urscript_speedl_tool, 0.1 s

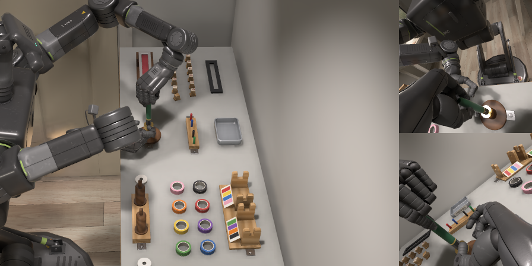R -88 1266 1393, 43 26 86, 89 0 -45, 15, tips 17 26 106, 18 68 108, 6 44 74, -10 40 66, -21 39 60. L -78 1201 1424, 0 100 0, 82 0 57, 1, tips 14 -35 124, 16 -60 125, 7 -44 72, -10 -41 64, -21 -40 58. Base. Camera 1343, 4 68 73, 100 -6 0

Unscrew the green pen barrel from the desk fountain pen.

speedl(in_tool([0.000, 0.000, 0.000, 0.00, 0.00, 0.00]), a=5) # right
rq_move(217) # right
set_thumb([0.000, 0.000, 0.000]) # right
set_index([0.000, 0.000, 0.000]) # right
set_middle([0.000, 0.000, 0.000]) # right
set_ring([0.000, 0.000, 0.000]) # right
set_little([0.000, 0.000, 0.000]) # right
speedl(in_tool([-0.006, -0.004, -0.002, 0.02, -0.02, -1.94]), a=5) # left
rq_move(255) # left
set_thumb([0.000, 0.000, 0.000]) # left
set_index([0.000, 0.000, 0.000]) # left
set_middle([0.000, -0.001, -0.012]) # left
set_ring([0.000, 0.000, -0.012]) # left
set_little([0.000, 0.000, 0.000]) # left
set_base([0.000, 0.000, 0.00])
